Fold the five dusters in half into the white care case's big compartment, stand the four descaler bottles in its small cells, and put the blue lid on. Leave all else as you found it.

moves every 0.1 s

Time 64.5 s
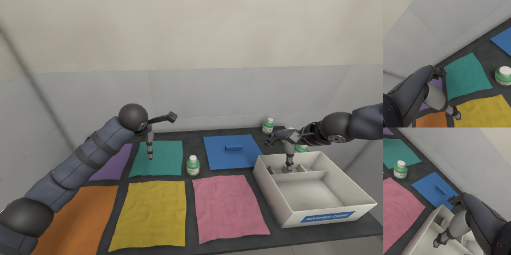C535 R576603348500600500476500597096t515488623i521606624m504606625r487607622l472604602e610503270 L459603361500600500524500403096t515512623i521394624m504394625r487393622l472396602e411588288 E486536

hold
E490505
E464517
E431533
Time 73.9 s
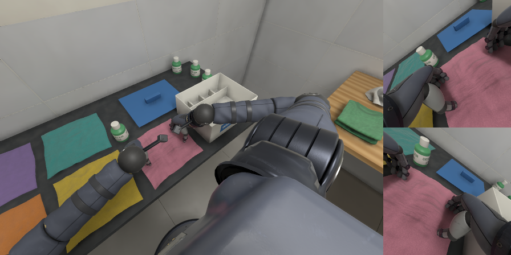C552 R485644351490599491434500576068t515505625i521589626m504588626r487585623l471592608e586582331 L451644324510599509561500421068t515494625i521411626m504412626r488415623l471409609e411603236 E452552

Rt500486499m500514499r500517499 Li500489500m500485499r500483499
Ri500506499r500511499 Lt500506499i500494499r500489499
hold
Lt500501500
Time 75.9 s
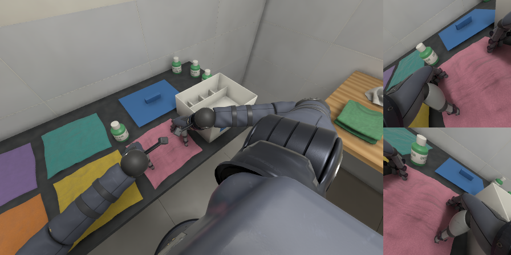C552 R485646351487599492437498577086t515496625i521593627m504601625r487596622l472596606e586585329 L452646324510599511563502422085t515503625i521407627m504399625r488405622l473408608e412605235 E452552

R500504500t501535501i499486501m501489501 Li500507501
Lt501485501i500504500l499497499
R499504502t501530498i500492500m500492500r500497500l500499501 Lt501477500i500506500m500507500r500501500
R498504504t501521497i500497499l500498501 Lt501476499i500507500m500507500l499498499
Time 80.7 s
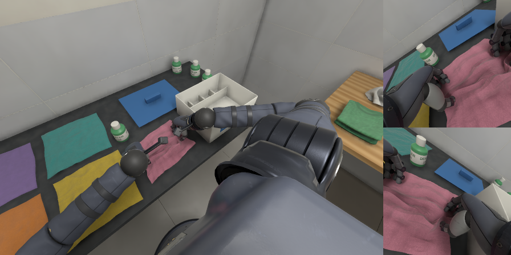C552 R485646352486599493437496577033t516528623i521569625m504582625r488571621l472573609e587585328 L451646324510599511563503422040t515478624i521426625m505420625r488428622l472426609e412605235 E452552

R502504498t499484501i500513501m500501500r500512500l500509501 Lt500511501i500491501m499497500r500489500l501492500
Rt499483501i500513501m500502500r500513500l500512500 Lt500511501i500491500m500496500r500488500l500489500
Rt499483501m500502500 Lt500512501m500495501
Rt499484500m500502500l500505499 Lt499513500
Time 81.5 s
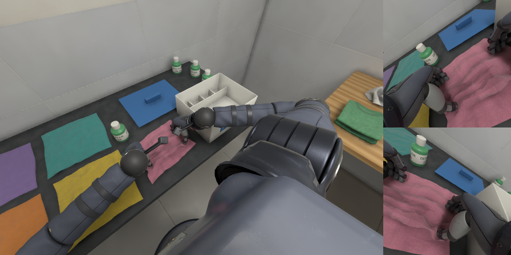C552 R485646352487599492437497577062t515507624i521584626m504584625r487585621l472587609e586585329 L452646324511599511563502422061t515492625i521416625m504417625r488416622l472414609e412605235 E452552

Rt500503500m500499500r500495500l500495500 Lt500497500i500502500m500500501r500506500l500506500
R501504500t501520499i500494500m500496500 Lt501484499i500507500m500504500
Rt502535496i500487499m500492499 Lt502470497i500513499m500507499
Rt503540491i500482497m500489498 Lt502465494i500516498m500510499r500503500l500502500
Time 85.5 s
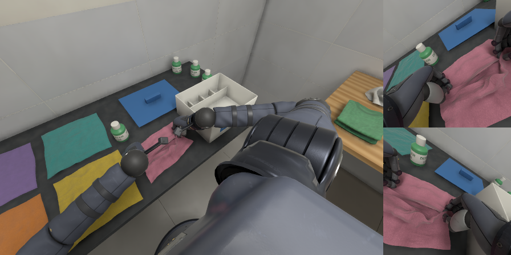C552 R485646352486599493437497577000t518548619i522561625m504557624r488560620l472557609e587585329 L451647324510599511563502422000t515448618i522445625m504449623r488435621l472447610e413605235 E452552

R500498499i498481493r500498500 L501498499m500505498
R500494499m501493498l500499500 L501494499t503485492i494512495
R500491499 L500490500t499517509i496493504m500498503r500500501l500503500
R500492500t502519490r500498500 L500492500t499515509i497495504m500500503r500503501
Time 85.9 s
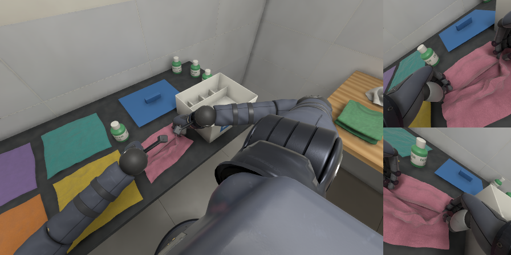C552 R485643351487599492437498577000t517548619i521561625m504556624r488558620l472557609e587583329 L452644324511599510563501422000t514443617i521450624m503449624r488436621l472449610e412605235 E452552

Rt502520490i499480493l500499500 Lt501514508i500499502m500502501
Ri499480492m500493496 Lt501512507i500502501m501505501r500505500
Rt502520489i498479492m500492496r500498500l500499500 L500500500t502506503i499504499m501503499r500511500l500496500
Rt501521489l501499500 Lt501511503i500501500m501500499
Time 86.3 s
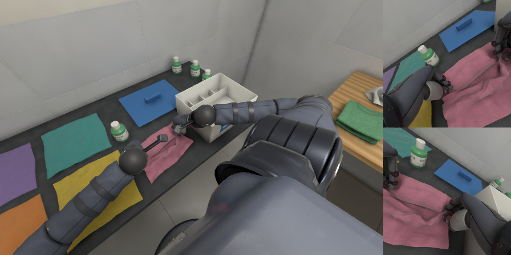C552 R485643351487599492437498577000t517549620i522561626m503555624r488556620l472556609e587582329 L452643324511599510563501422000t514444619i522449626m504450626r488445622l472449610e412604235 E452552

Lt500512503m500499499
Rr500498500 Lt499511503
Ri499478491l500499500 Lt499509503i500501500m499500500
Rm501492497 Lt499509502m500499500
Rt503521488i500477491r500498499 Li501500500m500499500
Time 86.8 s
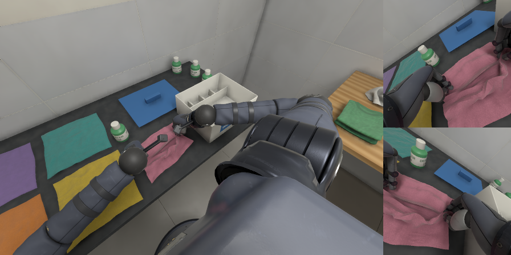C552 R485643351487599492437498577000t516549620i518562626m503555624r488554620l473554609e587582329 L452643324511599510563501422000t514446618i523449626m503451625r488449622l472447610e412604235 E452552

Lt498509502
Lm500499501
Rl500499500 Li501499500
Rm501492496 Lt498506501
R502500498 L498498500t497510503i502494502m499495502r499496501l500497500
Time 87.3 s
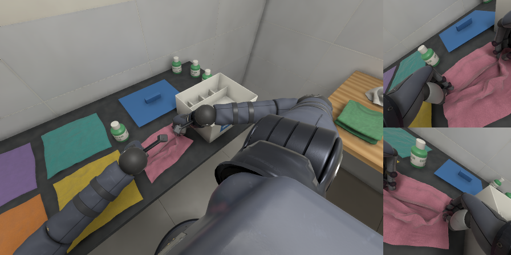C552 R485643351487599492437498577000t518549620i521562626m503554624r488552620l472554609e587582329 L452643324511599510563501422000t514448617i524451625m503453624r488449622l472447610e412604235 E452552

R504500495 L496494500t496523504i502483504m498483504r499488501l499490501
R507500491 L494491500t496535503i504472504m498473503r500479501l499480501
R509501489 L494490500t497536503i503470503m498474501r500476500l499477500
R510502488 L494490501t500522501i500482501m501487499r501485499l501482499
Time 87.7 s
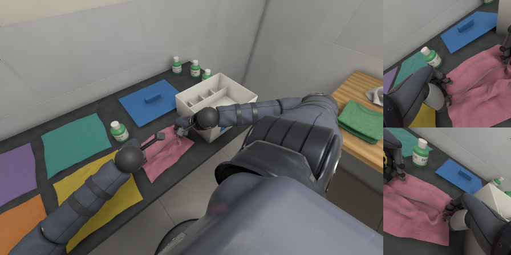C552 R488643348487599492437498577000t518549620i521562626m503554624r488552620l472553609e589580328 L450640324511599510563501422033t511477620i527429629m501429627r487430623l471429611e411603235 E452552

R510503488 L494490501t501510501i498491500m500492499
R509503490 L494491500t502503502i497495499m501495499r500496499l501496499
R506501492 L494491500i497496499m502496499
R503501495t501516492i499481493m501496498r500503501l499503501 L496493500i497497498
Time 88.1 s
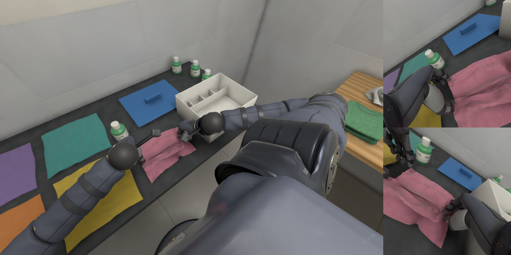C552 R491644344487599492437498577000t518549620i521562626m503554624r488552620l472553609e592578326 L448637324511599510563501422052t512487622i525419629m502422626r488422622l472419609e409602235 E452552

Rt499495500i500497497m501509500r500514502l498510502 L498496500t501499501
Rt497472504i500513499m501519501r500520502l499524501 Lt501499501i499500499
Rt497465504i500517499m500523501r500522501l501524499 Li499503498
Rt498468503i500518501m500518501 Lt501500501
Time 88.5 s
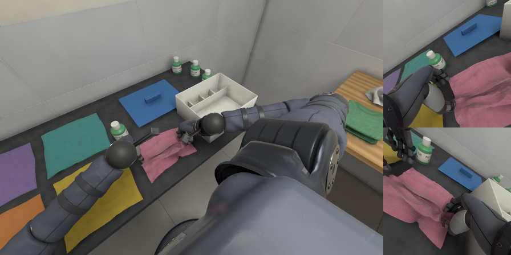C552 R492644343487599492437498577027t516529624i521571625m504570625r488571622l471574611e592578326 L447635324511599510563501422052t513486623i522418627m504421626r487421621l472419609e409601235 E452552

Rt499485500i500509500r500509500l502508499 Lt501500501i499503499
Rt500495500i500502500 Lt501500501i499501499
hold
Rt500501500
Rt500501500
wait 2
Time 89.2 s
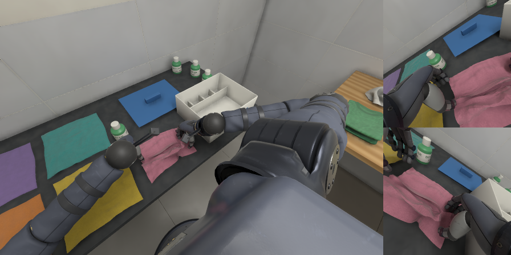C552 R492644343487599492437498577050t515514624i521579625m504580625r488580622l473582610e592578326 L447635324511599510563501422050t514486624i521421625m504421626r487421621l472419609e409601236 E452552

R500495500 L499499501500500502500
R499489501 L498499501499499504500t501500500
R498482502 L497498502499499505500
R495479504 L495497503498498506500
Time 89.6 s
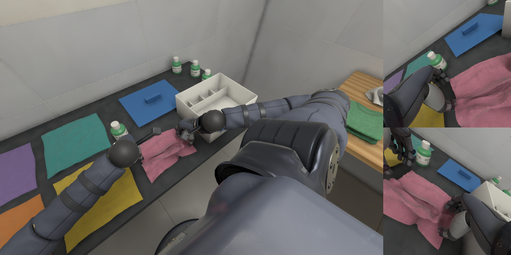C552 R491640344487599492437498577050t515514624i521579625m504580625r488580622l473582610e592575328 L446635325506599510564504423050t515486624i521421625m504421626r487421621l472419609e409600237 E452552

R489481512501498499500e490485517 L494496504498499506500
R481486521503495499500 L494496504498500504500
R478491527504494498500 L495497503
R477495528503494498500 L496498502499500501500
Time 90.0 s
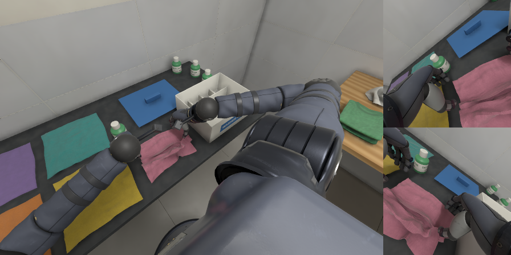C552 R485634351489599495432496574050t515514624i521579625m504580625r488580622l473582610e587573334 L443633326500600507564505423050t515486624i521421625m504421626r487420621l472419609e410598240 E452552

R480497524503494499500
R483498520503494500500
R488499515503496499500
R491499510502497499500
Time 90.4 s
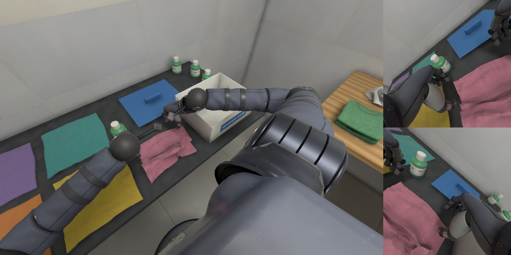C552 R477633360491600498427495568050t515514624i521579625m504580625r488580622l473582610e580581336 L443633326499600506564505423050t515486624i521421625m504421626r487420621l472419609e410598240 E452552

R495499505 L499500500
R498499502
hold
hold
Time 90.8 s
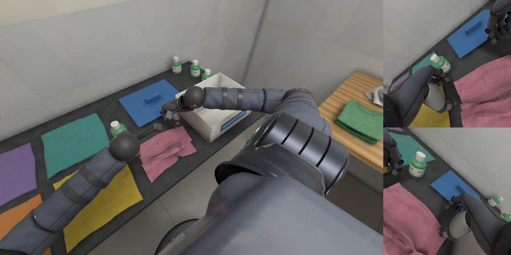C552 R476633362492600498426495567050t515514624i521579625m504580625r488580622l473582610e579582337 L443633327499600506564505423050t515486624i521421625m504421626r487420621l472419609e410598240 E452552

R503501498 L501501502500503500500
R507503497500501500500 L502504505500506500500
R511506496501502500500 L503508509500511500500e497495501
R514510494502502499500 L504512511500514500500
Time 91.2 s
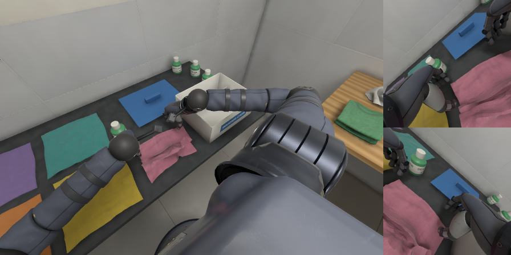C552 R479634361492600499427495568050t515514624i521579625m504580625r488580622l473582610e581580336 L444635329500600506557505418050t515486624i521421625m504421626r487420621l472419609e409597240 E452552

R515515491502503498500 L505517511500513500500
R514518490503503498500 L507521510500511500500
R510517491503502498500 L506519507500508500500
R506514494502502498500 L504513504500505500500
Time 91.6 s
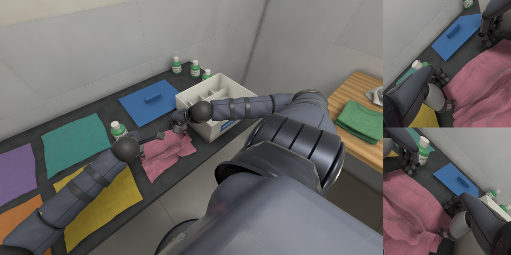C552 R484641357494600503429494570050t515514624i521579625m504580625r488580622l473582610e584581333 L446643333501600506542505410050t515486624i521421625m504421626r487420621l472419609e410598240 E452552

R502508497 L502507502
R500502499500500499500
hold
hold
L500500499
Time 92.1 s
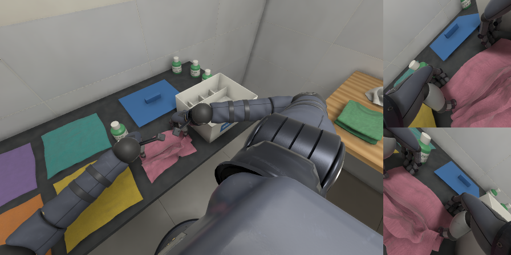C552 R485643357496600504430495571050t515514624i521579625m504580625r488580622l473582610e584582332 L446645333501600506541505409050t515486624i521421625m504421626r487420621l472419609e411598240 E452552

L500504499
L499507500501500499500
L499508500
L499509500
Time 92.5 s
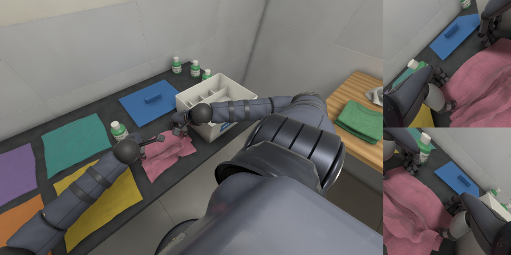C552 R485643357496600504429494571050t515514624i521579625m504580625r488580622l473582610e584582332 L446646334502600507541505409051t515487624i521421625m504421626r487420621l472419609e411599240 E452552

L499508500t501498500
L499506500
L499505500
L499504500t502498501
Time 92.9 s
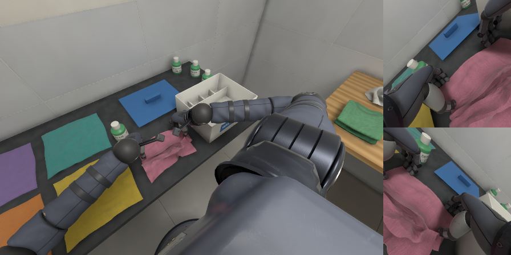C552 R485643357496600504429494571050t515514624i521579625m504580625r488580622l473582610e584583332 L446646334502600506541505409051t514487624i521421625m504421626r487420621l472419609e411599240 E452552

hold
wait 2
L499504500500500501500
L499505500498500501500t503497500
L499505500496500502500
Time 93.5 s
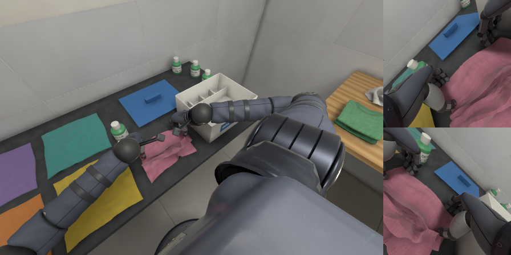C552 R485643357496600504430494571050t515514624i521579625m504580625r488580622l473582610e584582332 L446646334502600505540504409051t514486625i521421625m504421626r487420621l472419609e411599241 E452552

hold
Lt501498500m500501500r500503500l501503500
Lt500494500i500502500m500502500r500506500l501506500
L499504500t500490499i500505500m500503499
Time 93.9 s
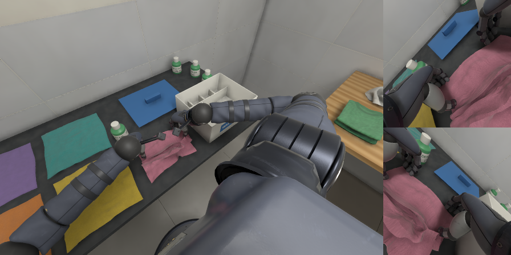C552 R485643357496600504429494571050t515514624i521579625m504580625r488580622l473582610e584582332 L446646334500600502540502409050t515486624i521421625m504421626r487423622l473421609e412598242 E452552

Ll500503500
Lt501490499m500503500r500502500l500502500
Lt501490499i500502500m500502500r500502500
Lt501491499m500502500r500502500l500502500
Lt501493500r500502500l500502500
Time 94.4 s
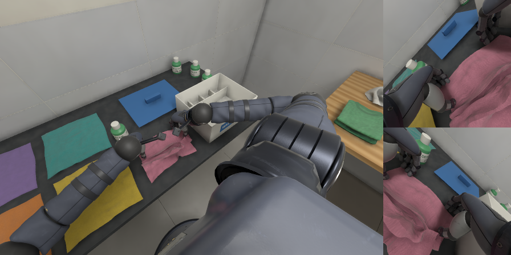C552 R485643357496600504430494571050t515514624i521579625m504580625r488580622l473582610e584582332 L447646334501600502540501409044t514484624i521426625m504424625r487427621l473425609e412598242 E452552

Lt501494500
Lt501493500r500501500
Lt501489499i500502500m500502500r500501500l500501500
Li500503500
Lt501488499m500502500r500501500l500501500
Lt501489499r500502500l500502500
Lt501491499
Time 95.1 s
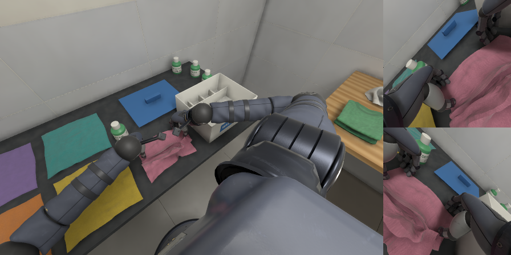C552 R485643357496600504430494571050t515514624i521579625m504580625r488580622l473582610e584582332 L447646334501600502540501408039t514483625i521429625m504428625r487431621l473429609e412598242 E452552

Lt501492499i500499500m500501500r500502500l500502500
L498504501500499500500t501494499
L498505501499499499500
L498505500498499499500t501493499
L499504498t501488499i500502500m500501500
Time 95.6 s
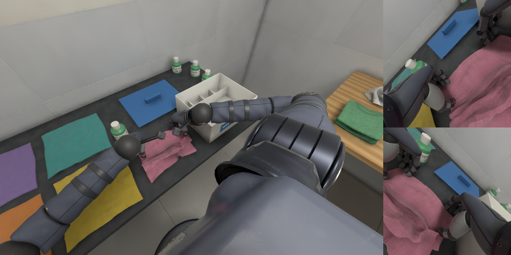C552 R485643357496600504430494571050t515514624i521579625m504580625r488580622l473582610e584582332 L447646333502600500541499409036t515480624i521429625m504428625r487432621l473430609e412598242 E452552

L500504497499500500500t501490499
L500504495i500503500m500502500r500501500l500501500
L501505494t500495499i500504499m500503500r500502500l500502500
Lm500503500r500502500l500503500
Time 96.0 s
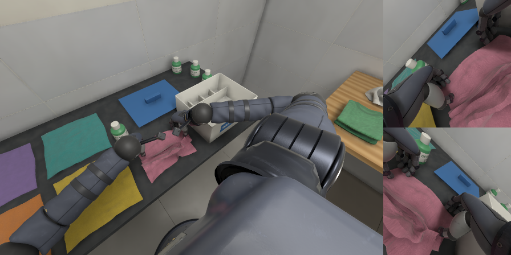C552 R485643357496600504430494571050t515514624i521579625m504580625r488580622l473582610e584582332 L447646332502600501541500409027t516470623i521427626m504430625r488433621l473431609e412599241 E452552

L500500500500500500500t499504502i500501500r500498500l500498500
Lt500502501i500502500m500500501r500499500l500500499
Lt500497500i500502500m500501500r500501500l500501500
Lt501492498i500504499m500502499r500503500
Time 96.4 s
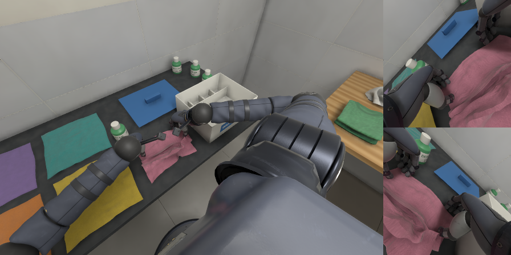C552 R485643357496600504430495571050t515514624i521579625m504580625r488580622l473582610e584582332 L447646332502600501541500409026t515471624i521430625m504431625r488433621l472431609e412599241 E452552

Li500504499
Lt500507501i500500501m500501500r500497500l500497500
Lt499510502i500498501m500499501r500495500l500495500
R501502499498500499500 L500500500498500499500l500496500
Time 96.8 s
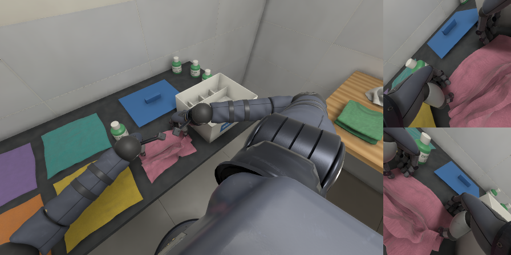C552 R485643357496600504429495571050t515514624i521579625m504580625r488580622l473582610e584582332 L447646332502600501541500409024t515472624i521433625m504432625r487432621l472430609e412599241 E452552

R502506499495500497500 L499501501496500498500m500498501
R502508500494501496500 L499501501496500498500i500498500
R500508500495501496500 L500502500
R499503500497501497500 L500503500
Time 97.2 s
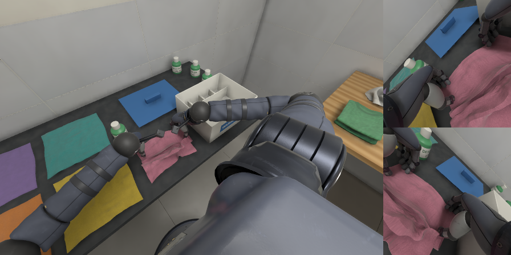C552 R486646356501600497430503571050t515514624i521579625m504580625r488580622l473582610e582584333 L447646333504600496541495409028t515475625i521432625m504432625r487430621l472428609e412598242 E452552

R499501500498501498500 Li500497501m500497501
hold
R500502500
R499502501 L499503501
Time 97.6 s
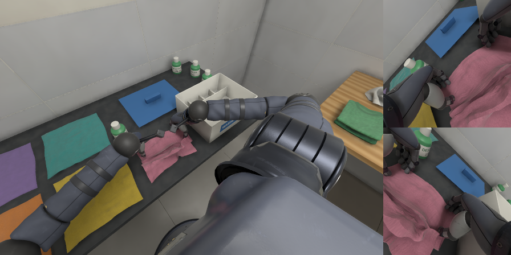C552 R486646357502600495431505572050t515514624i521579625m504580625r488580622l473582610e581584334 L447646333504600497541495409029t515475625i521432625m504432625r487430621l472428609e412598243 E452552

R497502503m501500500 L497503502i500496501m500497501
R494502506 L496502504
R492502509 L494502506m499496502
R490502511i500502500m500502501 L492503507i500495501
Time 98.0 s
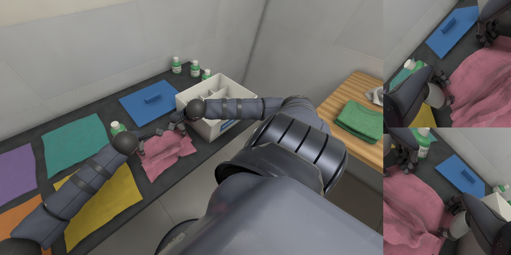C552 R484646359502600495431505572048t515514624i521577625m505577625r488580622l473582610e579587334 L446646334504600496541495409029t515475625i521432625m504431625r487430621l472428609e412598243 E452552

R490502511i500504500 L492503507
R489502511m500503501 L491503507
R489503511 L491502507i500494501m500495502
R489503512i500504501m499505501 L490502507
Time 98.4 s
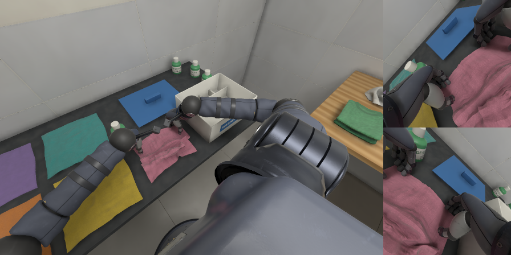C552 R479646363502600495431505572047t515514624i521577625m504576624r488580622l473582610e575591335 L443646337504600496541495409029t515475625i521430626m504432626r487430621l472428609e412597244 E452552

R490502512m499506502 L491503507m500495501
R490502512 L491503508m500495501
R490503511i500505500m500506501 L492503507i500497500
R490503510i500505500m500506501 L493503506499500500500
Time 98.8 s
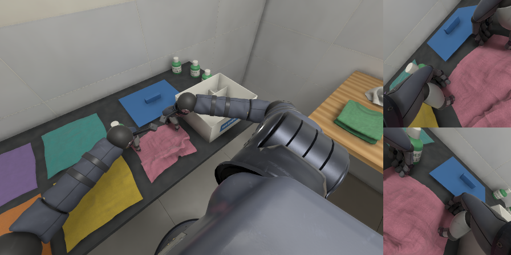C552 R475646367502600495431505572049t515514624i521579625m504578625r488580622l473582610e571593336 L440646339504600496541495409030t515475625i521430626m504431625r487430621l472428609e413596246 E452552

R492503509m500506501 L493503506
R493503507m500507501 L494503505
R495503505 L495503504m500495501
R497503504 Li500497500
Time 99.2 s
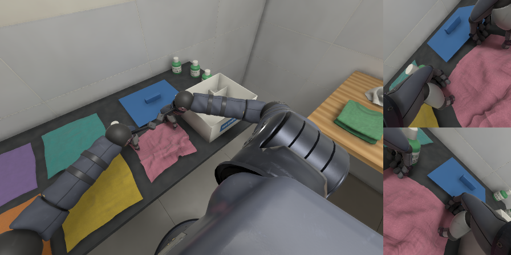C552 R473646369502600495431505572050t515514624i521580625m504579625r488580622l473582610e568595336 L439646341504600496540495409030t515475625i521430625m504431625r487430621l472428609e413595247 E452552

Li500498500
Rm500506502
hold
Rt500499500i500504500m500507501r500501500l500501500 Lt500502500i500496501m499494502r500498500l500498500
R500499501500500501500m500507501 L498499500501499500500m499493502l500497500
R501495500500500502500t500498500i500503500m500509501r500502500l500502500 L498494499502499499500l500498500e493496497
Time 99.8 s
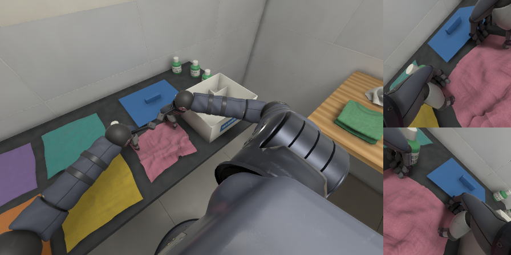C552 R473645369501600495431504572055t515514624i521584625m504584626r488581622l473583610e568595336 L439646340504600497541496409035t515477625i521427626m504427626r488429621l472426609e413595246 E452552

R504489497500500503500t500496500i500503500m500509501r500504500l500504500 L500489495503498499500t500508500i500492500m500487500r500492500l500492500e489495495
R507484493500499503500i500501500m500501499 L504485491504499500500t500502500i500501500m500498500r500496500l500499500
R511485488t500494500i500503500m500500499r500506500l500505499 L508486485503499500500t500509500i500494500m501496499r500490500l500493500
R514489485501500502500t500496500i500501500m500497499r500503500l500503500 L510489483t500502500i500500499m500503499r500498500l500497500
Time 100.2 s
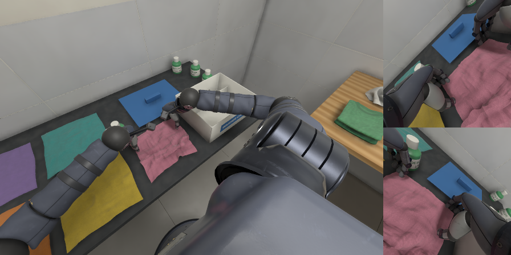C552 R476640367498600496430502571062t515510624i521585625m504588626r488585622l473587609e574590336 L441640337505600502542499409044t515481625i521424626m504420626r488423622l472422609e409594243 E452552

R515494483t500495500i500504500m500502500r500505500l500504499 L510493483500500500500t500510500i500491499m500494499r500491500l500490500
R515496483m500502500 L511495483t501502500i500499500m500499500r500499500l500492500
R515498483 L512499483t501508500i500492500m500493500r500493500l500493499
R514502483500500499500l500501500 L514503483500500501500t500508500i500493500m500493500r500493500l501498500
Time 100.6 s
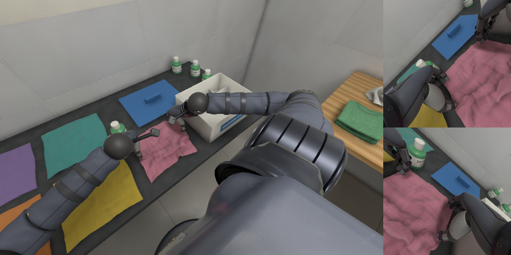C552 R483638358497600496430500572069t515505624i521589625m504589625r488590622l473591609e581582334 L446638329504600502543500410059t515490625i521416626m504416626r488415622l472411609e407596239 E452552

R512508485 L513508486l500497499
R508514490501500499500 L509514490499500501500l500498500e502505497
R505517494 L505516495l500498499
R501515497 L501515499
